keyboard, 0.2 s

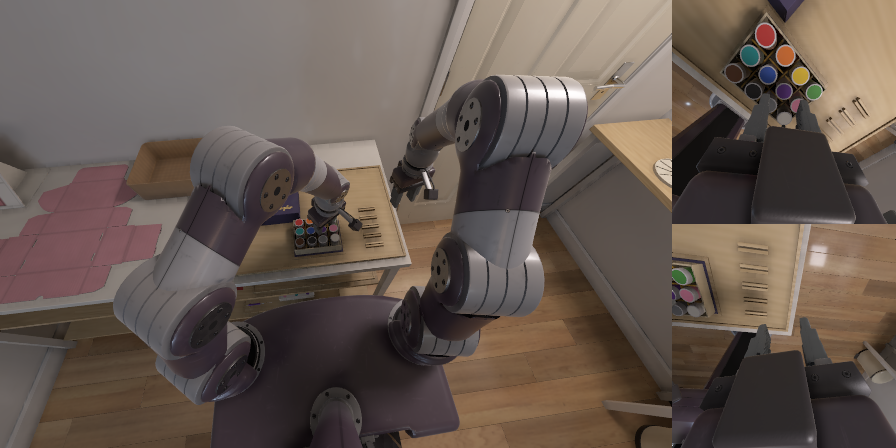R 190 565 424, -1 100 1, 92 0 40, 44. L -36 636 381, -12 98 14, 73 -1 68, 40. Base. Camera 746, 0 86 52, 100 0 0

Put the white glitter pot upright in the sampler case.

L> a40 r8 w29 k2 e8 l1
